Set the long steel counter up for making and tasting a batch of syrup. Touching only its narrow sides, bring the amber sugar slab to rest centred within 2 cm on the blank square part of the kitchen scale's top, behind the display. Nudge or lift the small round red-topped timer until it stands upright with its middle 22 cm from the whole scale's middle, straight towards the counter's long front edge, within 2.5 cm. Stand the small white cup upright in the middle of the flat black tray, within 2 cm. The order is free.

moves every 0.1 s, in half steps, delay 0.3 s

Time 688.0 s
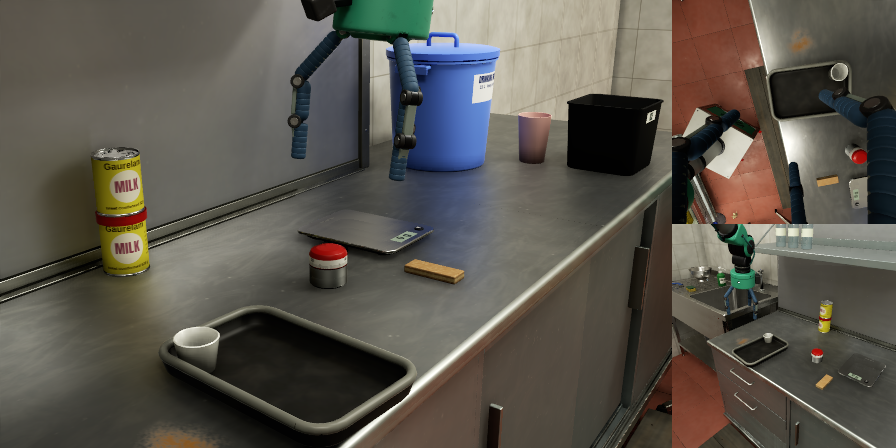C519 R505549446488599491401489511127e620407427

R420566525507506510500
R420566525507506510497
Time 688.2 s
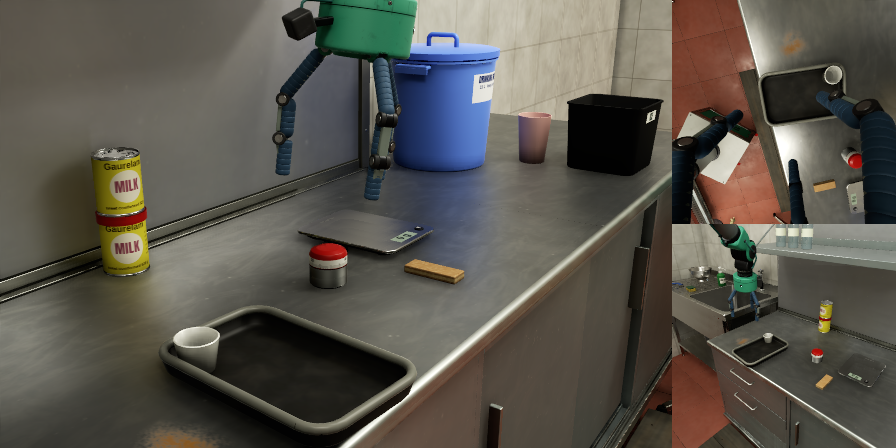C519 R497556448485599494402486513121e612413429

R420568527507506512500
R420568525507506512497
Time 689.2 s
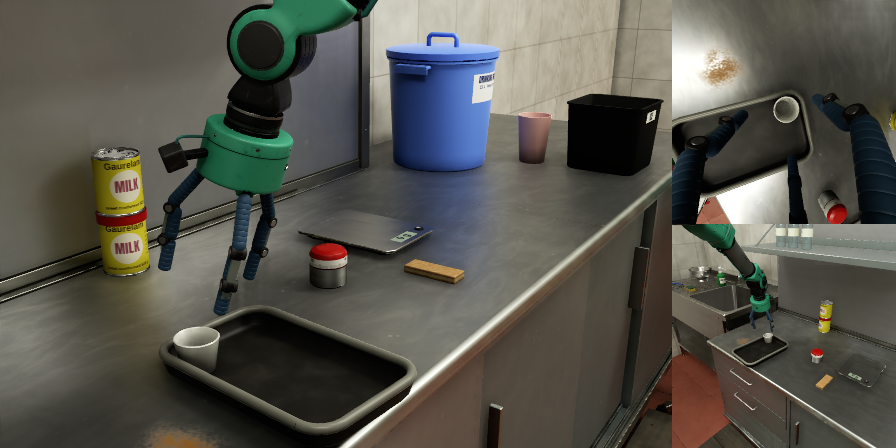C519 R459589460471595505407470519109e584443434

hold
hold
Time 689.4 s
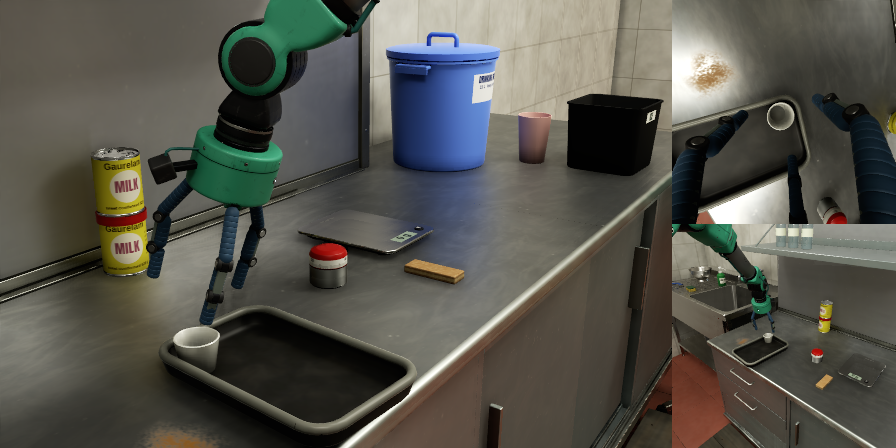C519 R456591461469595507407468520109e581446434

R499502502500500500497
R490512506
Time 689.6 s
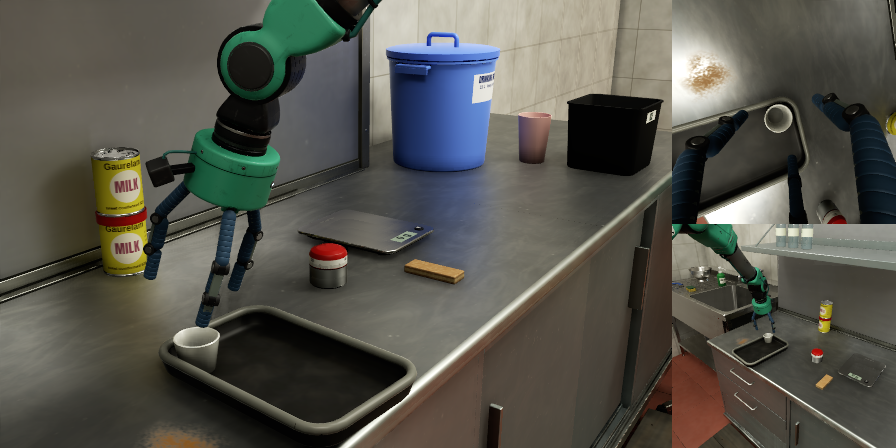C519 R455592461468594507408467520109e581447435

R481526509
R474544509
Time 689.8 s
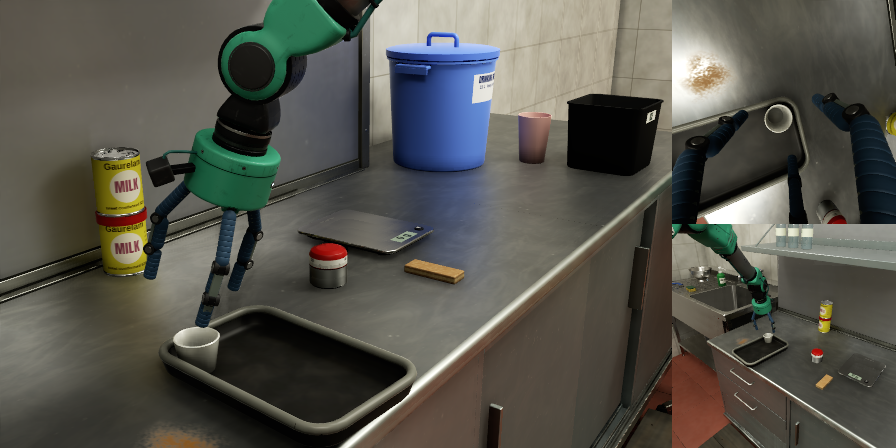C519 R455592461468594507408467520109e581447434

R475552508501500502480
R480548505
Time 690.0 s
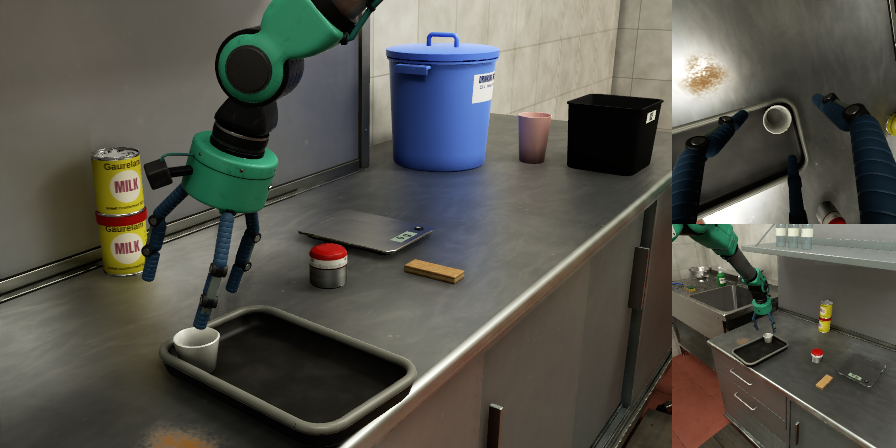C519 R454593462468595507408467520109e580449435

R487536503
R492518500
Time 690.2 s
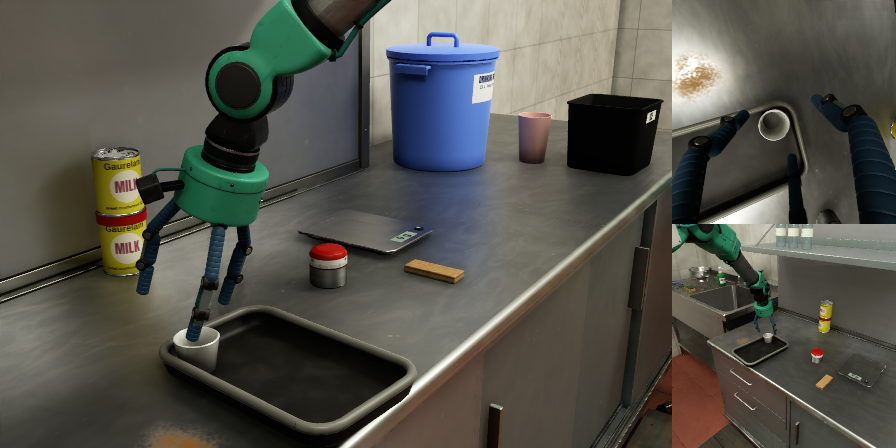C519 R451598463468595507408468520102e577453436

R498512499500498500473
hold
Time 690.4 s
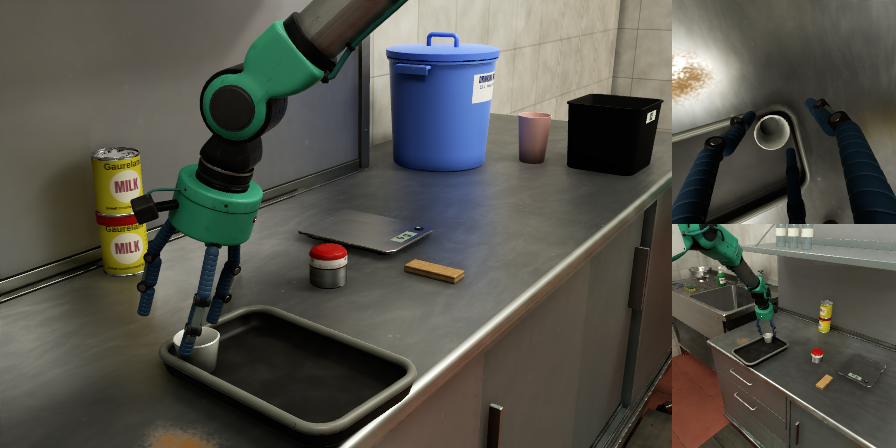C519 R449603464468594507408467520088e575458436

R500500500500500500500
R500500500500502500500
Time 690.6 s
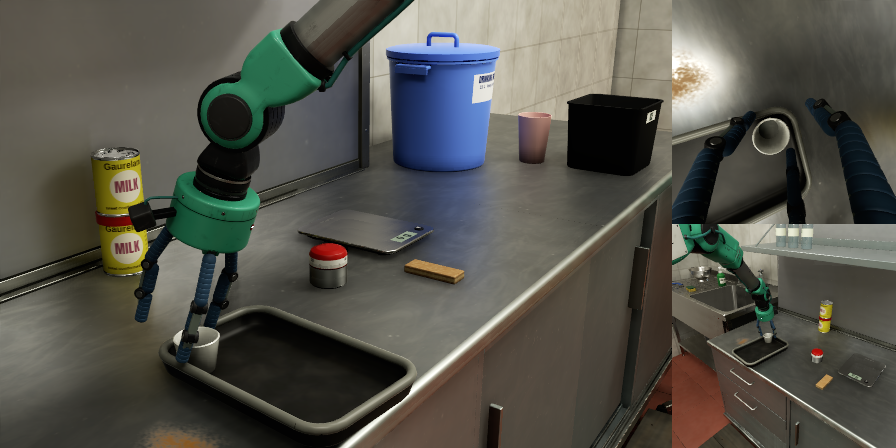C519 R449605464468594507408467520084e574460436

hold
hold
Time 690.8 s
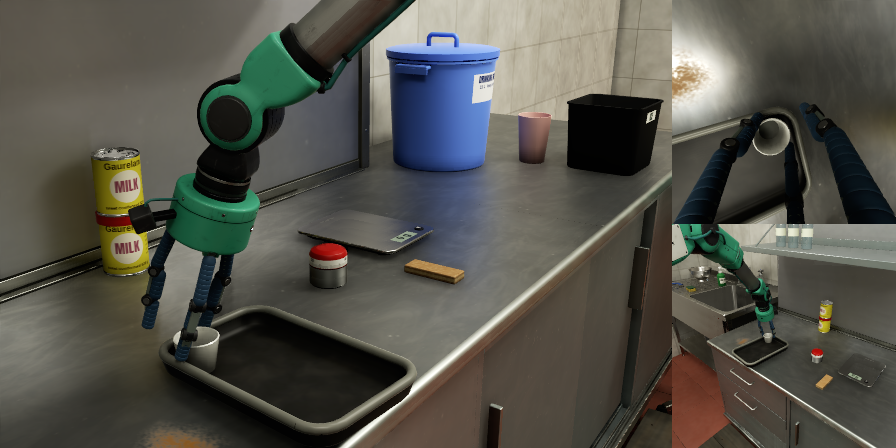C519 R449606464468594507408467519066e573460436

R502486501500500500505
R502474501
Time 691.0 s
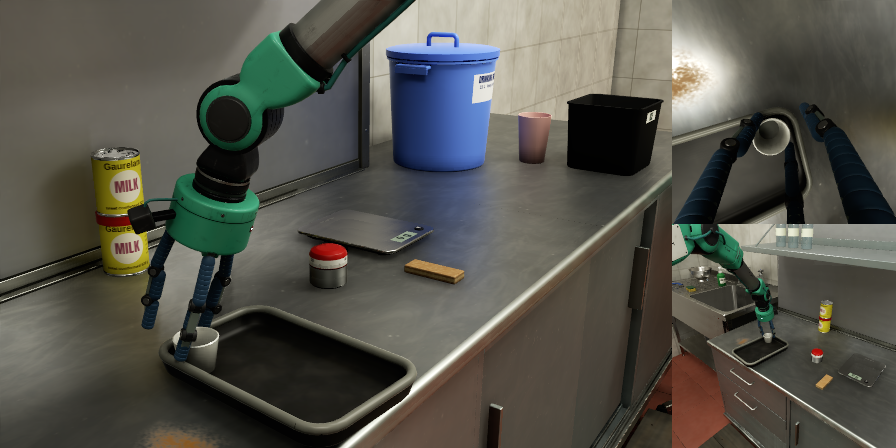C519 R449606464468594507408467520066e573461436

R500466500
R500472500
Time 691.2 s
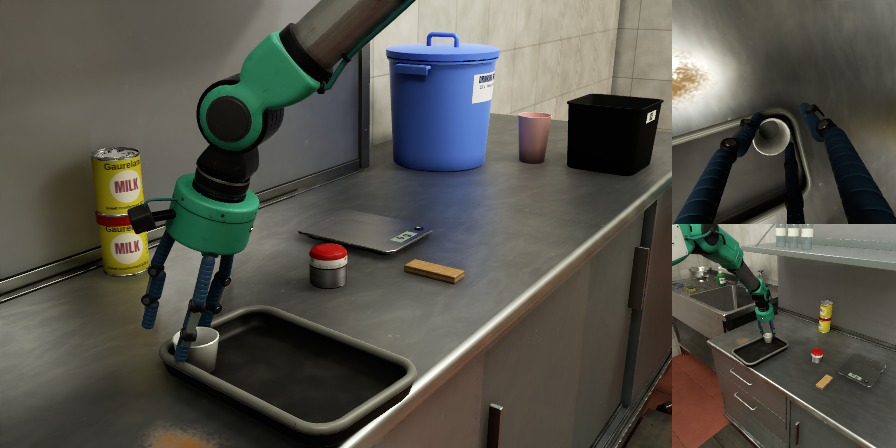C519 R449605464468594507408467520066e574460436

R500484500
R500492500
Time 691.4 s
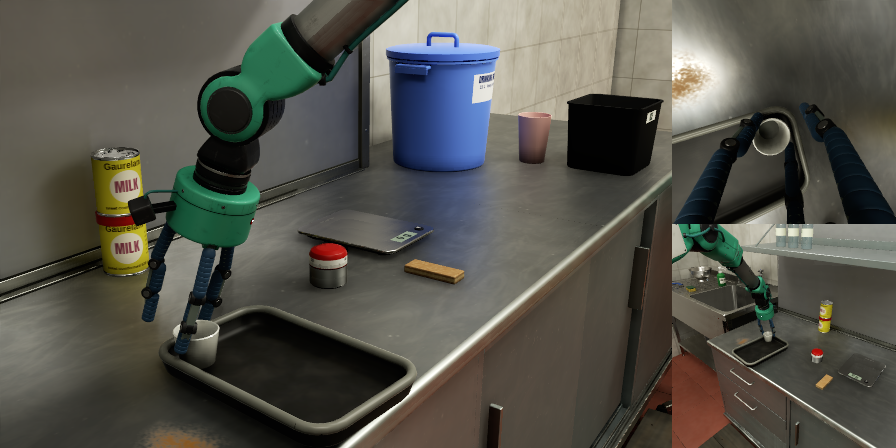C519 R449601464468594507408467520066e575458436

hold
hold
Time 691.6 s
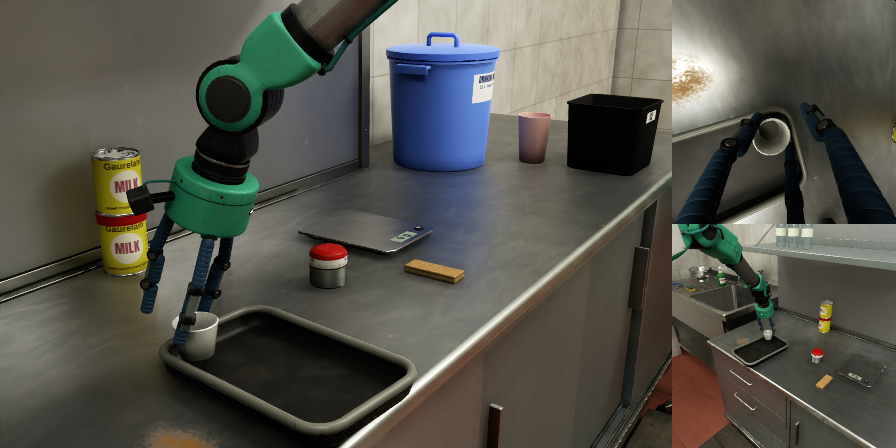C519 R449600464468594507408467520066e575457436

hold
hold
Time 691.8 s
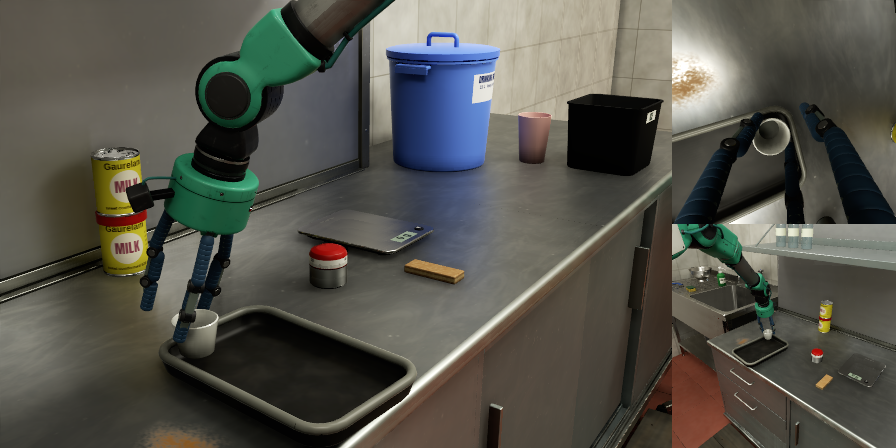C519 R449599464468594507408467520066e575457436

R518498497
R538498492
R560496488
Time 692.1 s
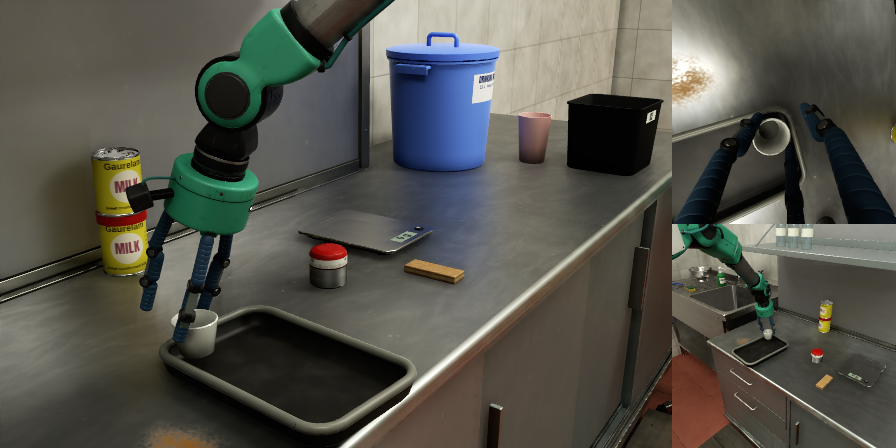C519 R449599464468594507408467520066e575457436

R575496486
R590498484
